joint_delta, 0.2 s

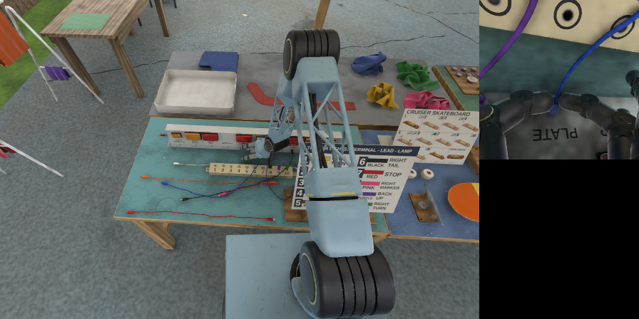R joints -2 65 1 109 -25 -22 -67, 731 72 879, 41 18 -89, -12 98 15, 5, tips 0 -19 158, 30 94 176, 0 10 161, -30 95 176. Torso joints 771. Base. Head -2 57. Camera 10 201 1909, 55 -1 -84, -3 -100 0

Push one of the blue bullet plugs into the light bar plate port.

R504501504496493504500502t500499500i500500500m500501500r500500500 B500500500 E500500
